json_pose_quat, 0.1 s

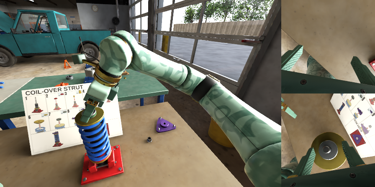R 549 -70 289, 27 46 -85, 87 -50 1, 61. L 501 239 138, 0 0 -100, 35 -94 0, 110. Base. Head -33 30. Camera 218 -49 516, 73 -47 -50, -54 -84 0
{"right": {"position": [0.549, -0.070, 0.289], "rotation": [0.135, -0.831, -0.483, -0.239], "gripper": 0.061}, "left": {"position": [0.501, 0.239, 0.138], "rotation": [0.002, 0.984, 0.178, 0.001], "gripper": 0.110}, "base": [0.000, 0.000, 0.000], "head": [-0.568, 0.518]}

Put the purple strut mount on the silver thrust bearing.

{"right": {"position": [0.548, -0.074, 0.295]}}
